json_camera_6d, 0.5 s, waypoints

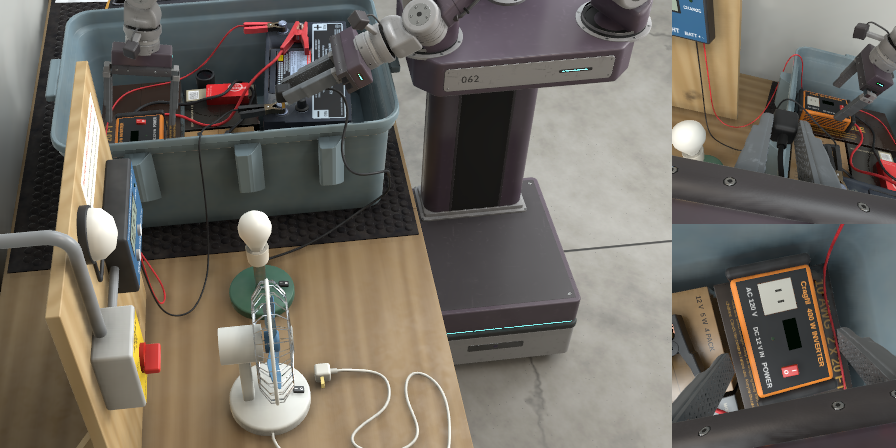R -384 -212 1897, -13 84 53, -98 -3 -19, 110. L -79 -236 1692, -88 40 27, -12 -72 69, 25. Camera 2036, -2 -69 -72
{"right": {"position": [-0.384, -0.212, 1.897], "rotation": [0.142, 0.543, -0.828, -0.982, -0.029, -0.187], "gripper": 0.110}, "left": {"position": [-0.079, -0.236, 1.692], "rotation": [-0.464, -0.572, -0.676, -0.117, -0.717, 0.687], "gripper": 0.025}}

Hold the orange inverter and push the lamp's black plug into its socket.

{"right": {"position": [-0.393, -0.160, 1.928], "rotation": [0.155, 0.544, -0.825, -0.978, -0.032, -0.205], "gripper": 0.110}, "left": {"position": [-0.079, -0.236, 1.692], "rotation": [-0.464, -0.572, -0.676, -0.117, -0.717, 0.687], "gripper": 0.000}}
